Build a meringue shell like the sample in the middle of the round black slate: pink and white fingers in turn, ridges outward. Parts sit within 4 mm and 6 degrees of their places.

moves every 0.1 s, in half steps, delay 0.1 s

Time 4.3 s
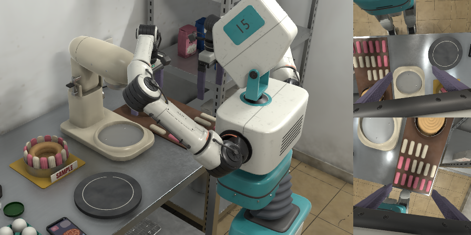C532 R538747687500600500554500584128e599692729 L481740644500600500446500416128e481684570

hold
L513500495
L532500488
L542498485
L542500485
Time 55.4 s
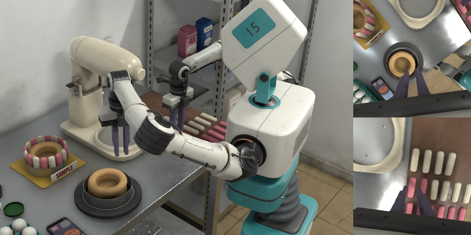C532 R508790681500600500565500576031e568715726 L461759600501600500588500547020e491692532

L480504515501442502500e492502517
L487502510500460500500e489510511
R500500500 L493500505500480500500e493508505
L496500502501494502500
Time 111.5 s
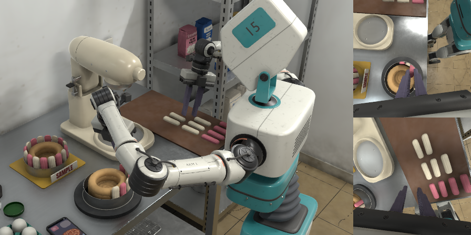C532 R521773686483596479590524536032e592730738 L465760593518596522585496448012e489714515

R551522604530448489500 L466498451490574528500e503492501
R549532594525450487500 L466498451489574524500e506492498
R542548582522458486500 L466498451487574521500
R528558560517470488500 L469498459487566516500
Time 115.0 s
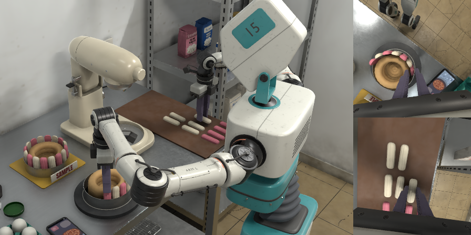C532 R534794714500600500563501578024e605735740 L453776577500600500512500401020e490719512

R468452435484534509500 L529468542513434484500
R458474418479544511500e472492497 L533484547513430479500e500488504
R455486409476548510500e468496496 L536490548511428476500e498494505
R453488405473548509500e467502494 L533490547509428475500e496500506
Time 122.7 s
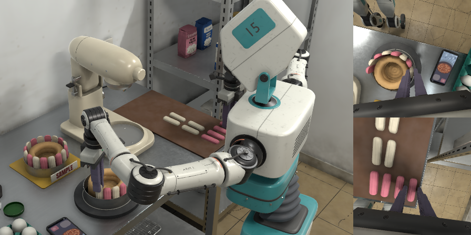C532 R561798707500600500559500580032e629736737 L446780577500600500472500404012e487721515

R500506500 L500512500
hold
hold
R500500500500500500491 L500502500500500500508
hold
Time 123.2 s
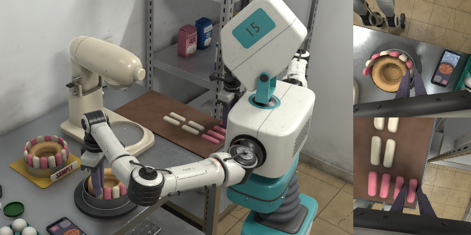C532 R561799707500600500559500580032e629736737 L446782577500600500472500404012e487722515

hold
L500500500
R500496500 L500494500
R497472499 L500470500
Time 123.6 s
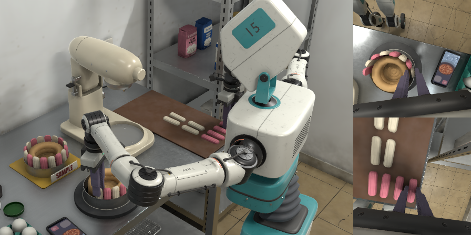C532 R561799707500600500559500580024e629736737 L446782577500600500472500404020e487722515

R494448496498502501500 L505446507502502499500
R482436479494512502500e476484506 L529440531511508491500e501478506
R465436458490524507500 L553448558523514484500e499484507
R446454438484536509500 L568464578532520478500e499498503
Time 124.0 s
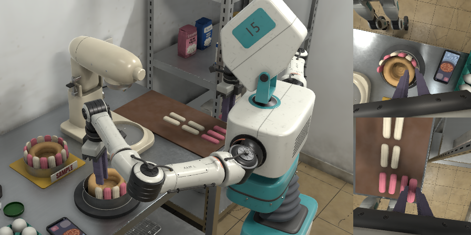C532 R558787703498600498565503576024e627734738 L450771582505600506468507406020e487719516

R433476424478544509500 L576476587536522476500e495510504
R426488418474548511500 L580478592538522477500e496512502
R425490417473550509500 L580478592541522478500e497516499
R426490414471548508500 L580476590543522479500e497518499
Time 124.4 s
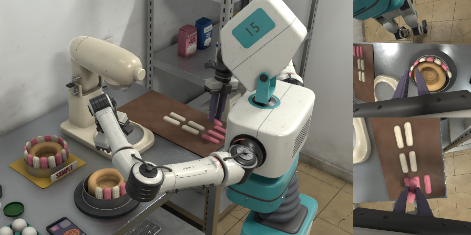C532 R541781684486597482587521544024e609734740 L470764604526591533456542421020e486721517

R425490415470548506500 L578476586542520482500
R425490417469548504500 L563478571535516485500
R425490417467546503500 L545486550526510489500
R425490415466544501500 L523494527515504494500
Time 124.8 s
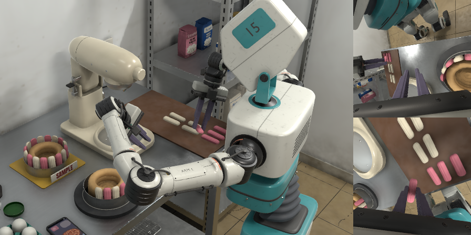C532 R524779666474591468596529504024e594737739 L484760619541576550453565440020e485724518

R425488415465544500500 L506498508
R425488417462544499500e441514479 L500500500502500499500
R426488418462542497500e446516480
R426488418459540496500
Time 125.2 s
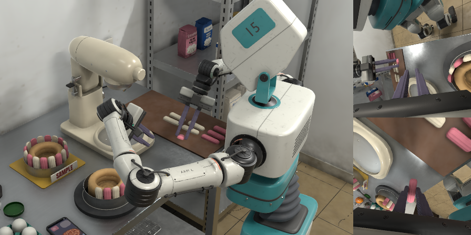C532 R508776647464581454591522466024e579740734 L485760620542575552453567442020e485725517

R426486418458538494500 L500500500
R430482423462534492500
R438476431469528494500
R451472447480518498500
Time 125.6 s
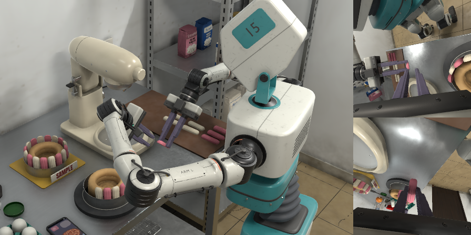C532 R493772630455570444580503440024e566745727 L485760620542575552453567442020e485725517

R465468463489508500500
R474468474
R482472479
R491484489
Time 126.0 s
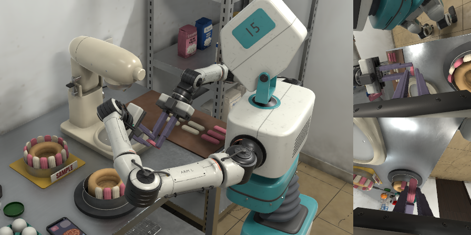C532 R487766624454567442578500437024e560743722 L485760620542575552453567442020e485725517

hold
hold
L500500500500500500492
hold
R500500500
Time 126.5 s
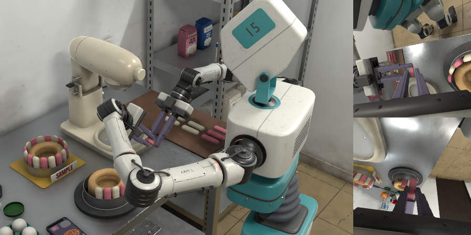C532 R487765623453567442578500437024e558742721 L485760620542575552453567442020e485725517

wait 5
R500500500500500500505
hold
hold
hold
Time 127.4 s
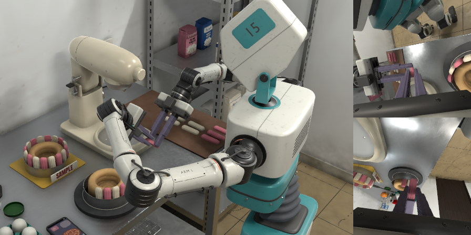C532 R487765623453567442578500437024e558742721 L485760620542575552453567442012e485725517

hold
hold
R506492508
R518476523
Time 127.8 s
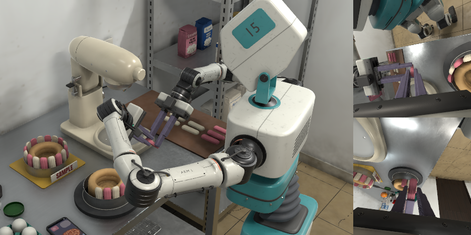C532 R487764623453567442578500437029e559742722 L484760620542575552453567442012e485725517

R531476548512490503500 L496500495494492496500
R538494573529476507500 L486500488485480489500
R541512587543462510500 L476500480473464483500
R542522593550454509500 L469502474465450478500e503478501
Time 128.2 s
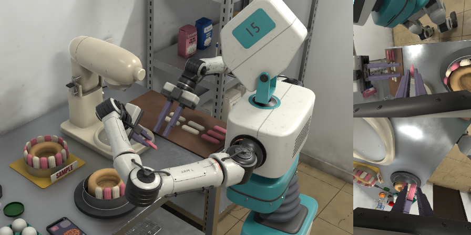C532 R495762638459575449587516453029e567737728 L482760617540577550469562428012e485724517

R541528596549448507500 L465502469460444478500e503470503
R542532598548446506500 L463500468460442478500
R544532599547444504500 L463500468461438480500
R544528599546440500500 L463502468462436482500
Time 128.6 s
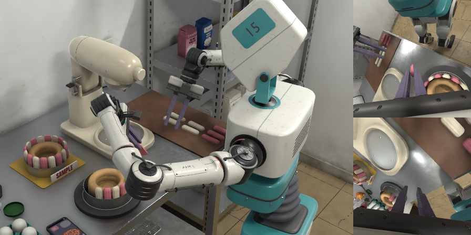C532 R504769659472589465595530499029e574734732 L473760611533585541515538409012e486718518

R542528599544440496500 L465502469464436483500
R542528599541438494500e522486510 L463502470465436484500e501494502
R542528599537436491500e522488510 L463500468468434485500e502478506
R542528599534438488500e521492508 L464500467469432487500e505470507
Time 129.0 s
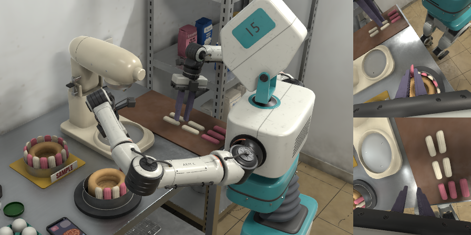C532 R514775681487598484584519551029e580732735 L465760603526591532562510422012e486715519

R540538589531444487500 L464498467469432489500e503476507
R531554572525454487500 L464500467470432491500e501482508
R521560550516468491500 L463500468473430492500e501482508
R510554524507484495500 L463500468473430494500e503482507
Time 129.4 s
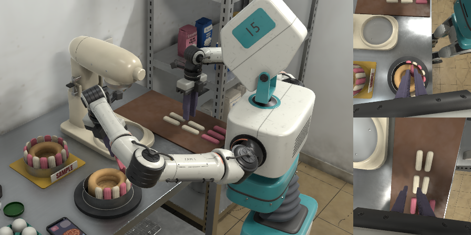C532 R521784696499600498563503577029e583733736 L458760597519595524591492459012e487711520

R503538507 L464500467475430498500
R501516502502500499500 L463500468476428499500
L463500468478428500500
R499500498 L463498468479428502500
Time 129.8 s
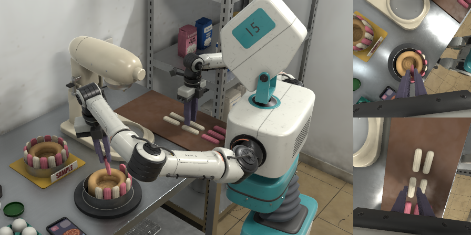C532 R522790698500600500560500580029e585736736 L449760589510599513597488521012e487707522

L463498468480428504500e504480509
L464498467483428507500
L469498472486436508500
L476500480490452507500
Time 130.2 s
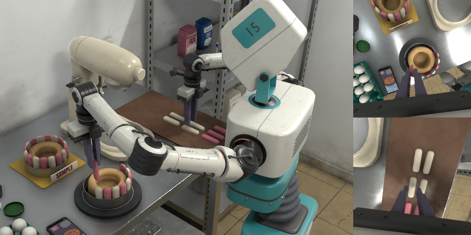C532 R522790698500600500560500580029e585736736 L441760582502600503572497569012e488704524

L486500488493472505500
L493500494496488502500
hold
hold
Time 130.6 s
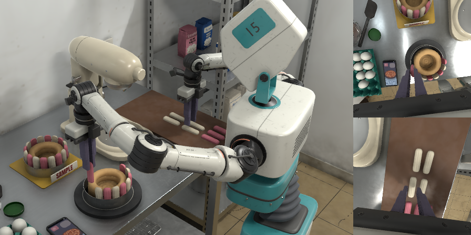C532 R521790698500600500560500580029e585736736 L439760581500600500562500578012e488703525

R500508500 L500518500
R500516500 L502536499
R500520500500498500500 L500546500
R500520500 L500550500
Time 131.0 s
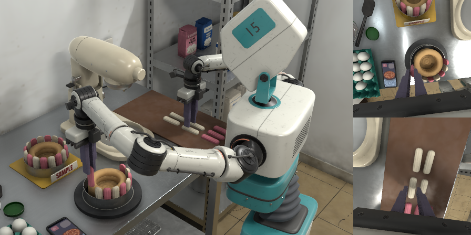C532 R521793698500600500559500580029e585737736 L439766581500600500563500578012e487705524

R501520502 L503552501
R500518500 L503552501e501512491
R500516500 L502548499
R500514500 L500538500
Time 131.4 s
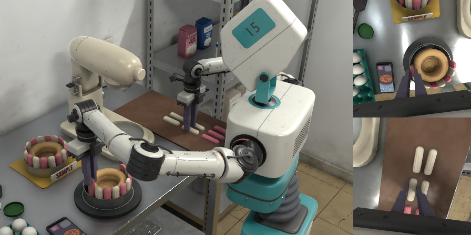C532 R521797698500600500559500581029e585739736 L440778581500600500563500578012e486709522

R500512500 L500528500
R500508500 L500518500
hold
hold
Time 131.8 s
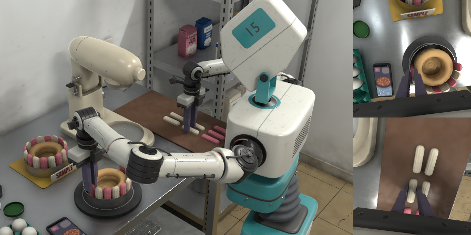C532 R521799698500600500559500581029e585739736 L440782581500600500563500578012e486710522

L500500500
R500500500
R500500500500500500495 L500500500500500500508
hold
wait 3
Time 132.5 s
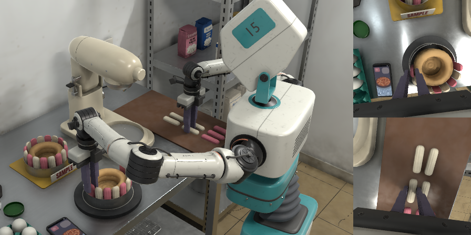C532 R522799698500600500559500581024e586739736 L440782581500600500563500578020e486710522

hold
R500498500 L500496500
R500486500 L501472502
R500468500 L503448503502506499500
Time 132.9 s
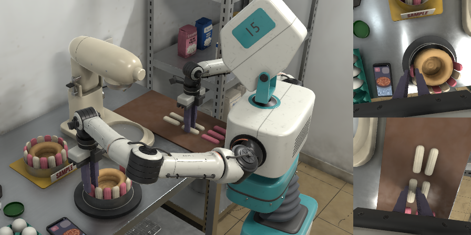C532 R522799698500600500559500581024e586739736 L440781581500600500563500578020e486710522

R498454494498504501500 L515444515507532497500
R494446485497510503500 L529456527512558493500
R487448471492520506500 L537472532517572493500e503498497
R481456456486530508500 L538486534519576494500
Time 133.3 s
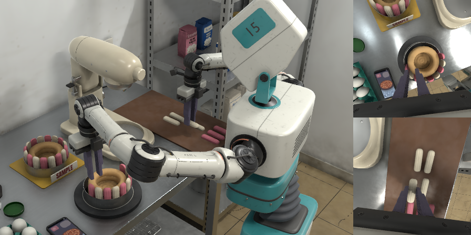C532 R520787694497600497566504575024e584735736 L445770586505600507587492548020e487708521

R476472443482538510500 L538490534520578496500
R471482432478542509500 L538494534521578498500
R469488428475546508500 L538494534524576501500
R469490428475546507500 L540492533525576502500
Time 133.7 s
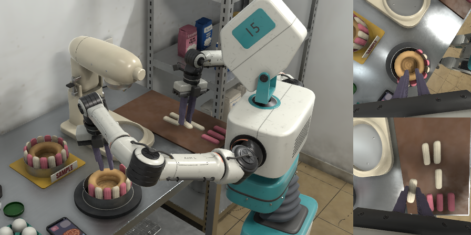C532 R515782682488598486583518553024e581735735 L453768592513598516599487497020e487710520

R469492428472546505500 L540490533527576506500e499510494
R468490429469546504500 L539490536529574507500e501508493
R469488428468544503500 L539490536532572508500e499512494
R469490428468544503500 L538492534532572508500
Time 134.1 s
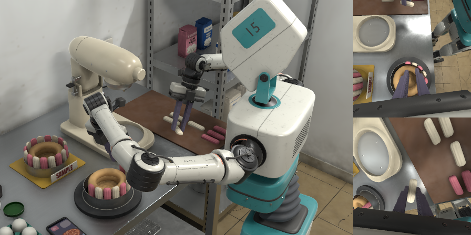C532 R507780664476592469595528511024e577738733 L463766601522593528577501436020e487714518

R469488428468544501500 L536490533533572512500
R470488430466542497500 L538490534535570516500
R468488431464540496500 L538490534538570517500
R470488430464538496500e481520486 L538490534538568518500
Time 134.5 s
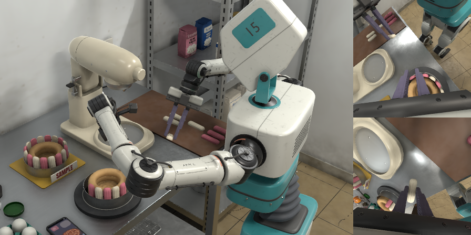C532 R500777648465583456593525473024e572743731 L471763608530587538531529409020e486718518

R470486430463538494500e481518486 L538490534539566520500
R470486430462536492500e481522486 L538490534540564522500
R473484437466530493500 L538490534542564523500
R475480446473524494500 L537490532542560523500e499514498
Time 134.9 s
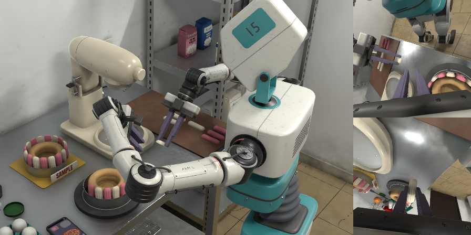C532 R493774633456572446583508445024e567747727 L480761616538580547479557421020e485722517

R476476458481516495500 L528490525535546520500
R480476467488508497500 L520492517526532515500
R484476477494504501500 L510496509515518509500
R487478479498502501500 L503500503
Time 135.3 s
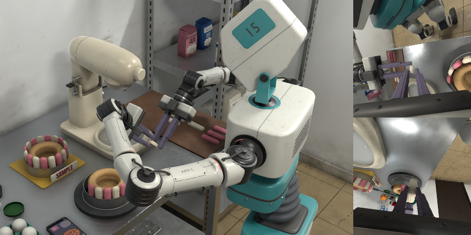C532 R489769625454567442578500438024e561747723 L485760620542574552453567442020e485724517

R489480485
R491482489
R495490493
hold
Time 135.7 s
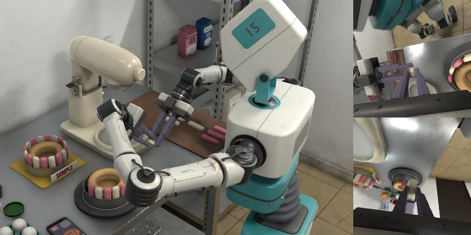C532 R487765623453567442578500437024e558745720 L485760620542574552453567442020e485724517

R498500501
hold
R500500500
hold
L500500500500500500491
hold
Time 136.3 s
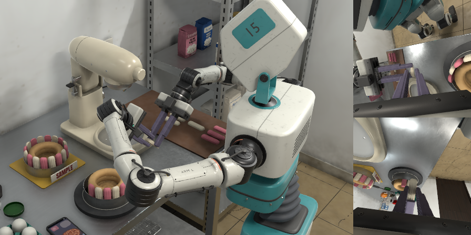C532 R487765623453567442578500437024e558745720 L485760620542574552453567442020e485724517

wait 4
R500500500500500500508
hold
hold
hold
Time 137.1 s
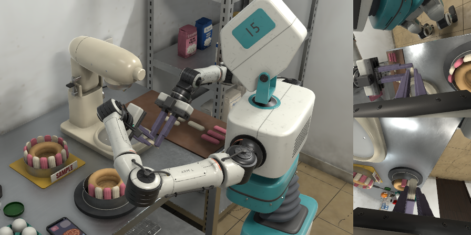C532 R487765623453567442578500437024e558745720 L485760620542574552453567442012e485724517

hold
hold
R504494505
R518480521
R532472541507494501500 L497500497497496497500
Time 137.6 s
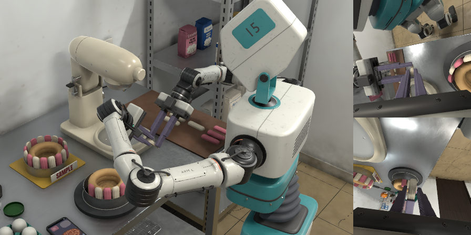C532 R488764624453567442578500437032e560744722 L485760620542574552453567442012e485724517

R552486561522482506500 L485500489485482491500
R564506575534470509500 L471500482471464484500
R571518581541462509500 L460502473461450480500
R574524582543458508500 L454502469456442479500
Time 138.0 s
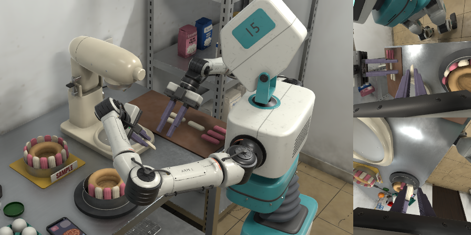C532 R500762638458575449586515452032e570739730 L480760617539578548472560425012e485722518

R574526582542456506500 L451502467456436479500e501470508
R575526583541454504500 L451500467459434480500e500470511
R575526585541454500500 L451500467460432482500e500474511
R574524586539452499500 L452502468461430484500e499476513
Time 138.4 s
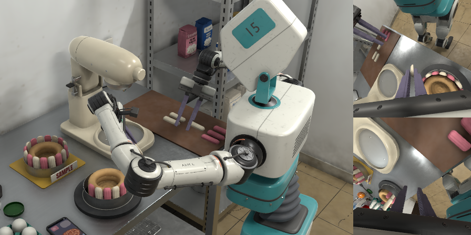C532 R516768656469587462595529490032e583736736 L469760610531587538522533408012e485716520

R573524584536450498500 L452502468462430488500e500474515
R575524585535448496500 L451500467465428489500e500474515
R577524584534448492500 L451498467466426493500
R575524585533448490500 L451500467467426494500
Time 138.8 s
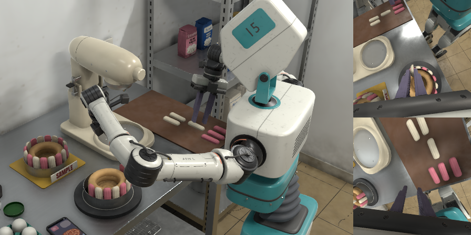C532 R533773675482596478591525533032e597735739 L458760602522594527571504429012e485710524

R575524585530446489500 L451500467471426497500
R572528582527448486500 L451500467473424498500
R562542569522456486500 L451498467475424502500e501476517
R547556554517466488500 L451500467476424504500e502474519
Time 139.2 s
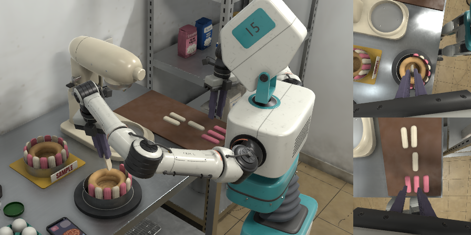C532 R549779693495600494572508569032e610736740 L447760595512598515598491480012e485706527

R527558532510480493500 L450498469479424507500
R512548512 L454498469482428508500
R503526503 L463500474486442508500
R500506500502500499500 L475500482490460507500
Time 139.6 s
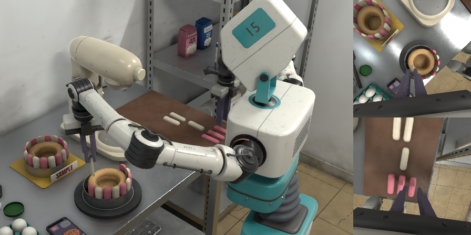C532 R554790698500600499563501578032e616739740 L437760588502600503593497536012e485703531

L488498492495482504500
L497500499498496501500
hold
L500500500
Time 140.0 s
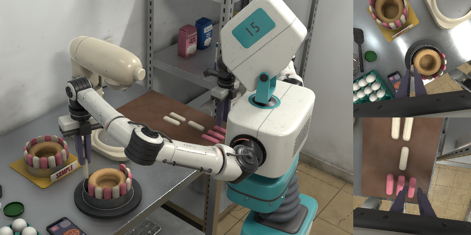C532 R554790698500600500562500578032e615739740 L435760586500600500588500548012e485702532

R500502500 L500506500
R500510500 L500520500
R500518500 L499536498
R499520498 L499548498
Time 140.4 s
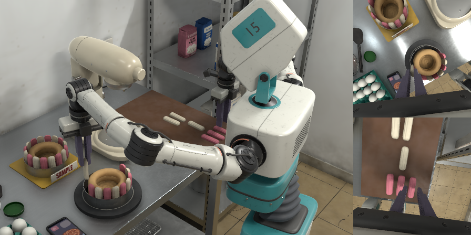C532 R554792698500600500562500578032e615739740 L435763586500600500588500548012e485704531

R501518497 L500552500
R502518499 L503552501e498512494
R500518500 L502550499
R500516500 L502544499
